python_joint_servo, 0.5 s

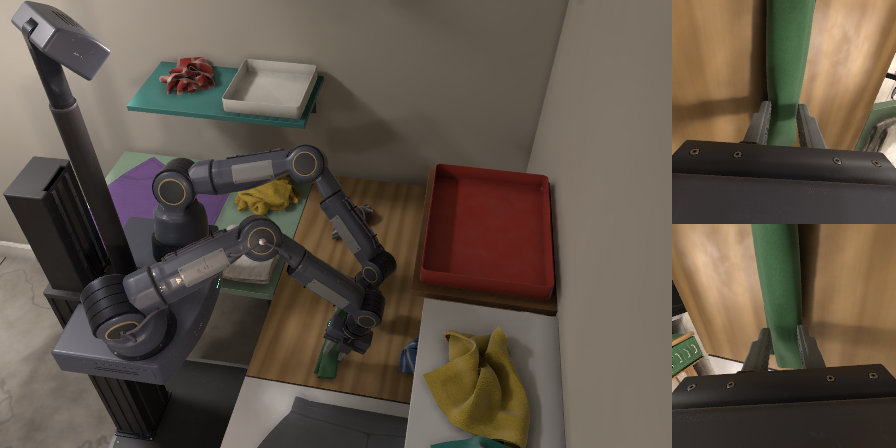R joints -36 92 -52 59 -135 -77 90, 497 -20 786, -40 2 -92, 91 -5 -40, 30. L joints 6 78 21 63 -40 74 -62, 503 112 786, -40 2 -92, -91 5 40, 30. Torso joints 569. Base. Camera 681 -927 2154, -13 70 -70, 99 16 -2
right.servo_j([-0.629, 1.604, -0.906, 1.023, -2.348, -1.343, 1.571])
right.gripper.move(0.030)
left.servo_j([0.102, 1.356, 0.365, 1.104, -0.700, 1.299, -1.088])
left.gripper.move(0.030)
torso.move(0.569)
base.move(0.000, 0.000, 0.000)

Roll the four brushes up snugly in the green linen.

right.servo_j([-0.764, 1.490, -0.903, 1.279, -2.329, -1.115, 1.510])
right.gripper.move(0.021)
left.servo_j([0.114, 1.202, 0.371, 1.360, -0.792, 1.083, -0.959])
left.gripper.move(0.021)
torso.move(0.568)
